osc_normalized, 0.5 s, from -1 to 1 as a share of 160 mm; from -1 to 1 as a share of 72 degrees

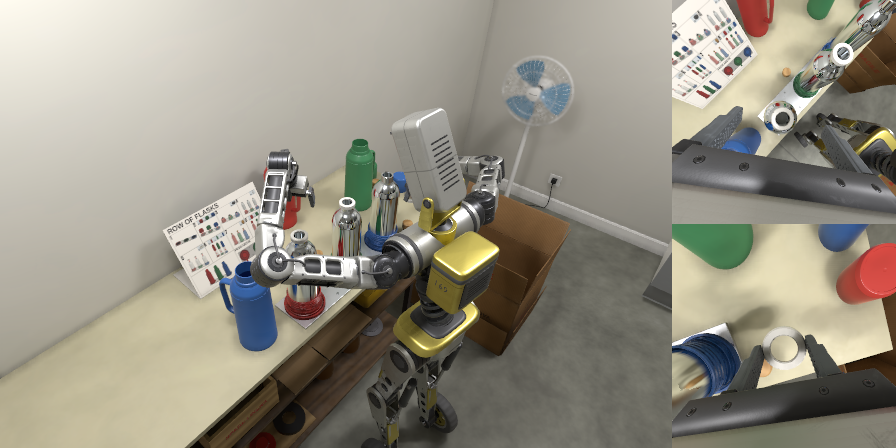R 512 -447 914, 26 1 -96, 4 -100 0, 58. L 405 245 1279, 27 -32 -91, -77 -64 0, 110. Base. Camera -528 838 2106, 59 -49 -64, -63 -77 0

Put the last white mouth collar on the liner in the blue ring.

[-0.045, 0.301, 0.691, -0.001, 0.003, 0.239, 0.13, 0.000, 0.000, 0.000, 0.000, 0.000, 0.000, -1.00, 0.000, 0.000, 0.000]
